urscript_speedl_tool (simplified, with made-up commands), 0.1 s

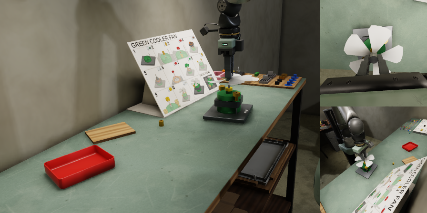R 219 255 1043, 0 100 0, 43 0 91, 20. Base. Camera 404, -2 33 95, 100 7 0

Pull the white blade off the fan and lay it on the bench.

speedl(in_tool([0.040, -0.085, -0.040, 0.00, 0.00, 0.00]), a=5)
rq_move(255)
set_base([0.000, 0.000, 0.00])
